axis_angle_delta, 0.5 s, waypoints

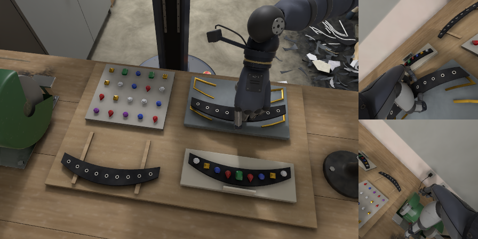R 451 -292 344, 0 0 -100, 100 0 0, 96, tips 15 -12 123, 21 106 124, 4 106 125, -13 107 122, -28 104 102. L 548 177 49, 0 0 -100, -99 17 0, 21, tips 17 -22 107, 17 -71 108, 6 -45 63, -10 -43 56, -22 -42 51. Camera 863 32 585, -50 0 -87, 0 100 0

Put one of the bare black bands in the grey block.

right position: 0.1 -0.1 -0.1
left position: -0.1 0.8 -1.2; rotation: 0.47 0.84 0.28 0.3; gripper: 0.6; thumb: 0.1 -1.9 -0.8; index: 0.3 1.9 -0.9; middle: 0.0 0.0 0.0; ring: 0.0 0.0 0.0; little: 0.0 0.0 0.0
